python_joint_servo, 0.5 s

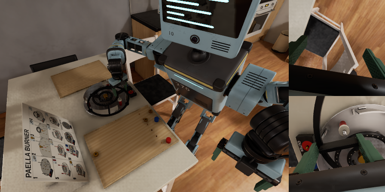R joints 102 89 -71 137 90 -91 142, 333 -376 128, -1 0 -100, 100 -7 -1, 73. L joints 7 134 37 100 130 -88 32, 466 335 354, 0 0 -100, 0 100 0, 110. Torso joints 357. Base. Camera 762 269 815, -51 -50 -70, -69 72 -1
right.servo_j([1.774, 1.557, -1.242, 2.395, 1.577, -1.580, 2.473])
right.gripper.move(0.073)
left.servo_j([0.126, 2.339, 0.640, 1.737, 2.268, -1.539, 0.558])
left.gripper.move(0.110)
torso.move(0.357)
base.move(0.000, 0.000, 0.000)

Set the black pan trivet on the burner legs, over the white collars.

right.servo_j([1.782, 1.882, -1.326, 2.327, 1.594, -1.455, 2.270])
right.gripper.move(0.063)
left.servo_j([0.128, 2.338, 0.640, 1.736, 2.268, -1.541, 0.557])
torso.move(0.356)
